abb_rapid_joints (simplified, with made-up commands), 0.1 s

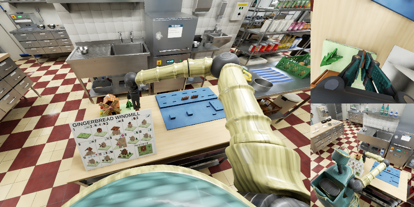R joints 99 22 72 100 95 74 -24, 710 50 967, 0 -1 -100, -98 -18 0, 7. Torso joints 715. Base. Head -8 45. Camera 131 -11 1565, 70 -10 -71, -14 -99 0
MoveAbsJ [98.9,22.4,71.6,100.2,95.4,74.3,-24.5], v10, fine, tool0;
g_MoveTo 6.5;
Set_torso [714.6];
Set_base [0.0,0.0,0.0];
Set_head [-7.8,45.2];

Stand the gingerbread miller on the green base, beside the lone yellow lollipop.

MoveAbsJ [98.1,19.2,71.8,98.7,95.2,73.6,-22.7], v300, fine, tool0;
g_MoveTo 0.1;
Set_head [-7.9,45.2];
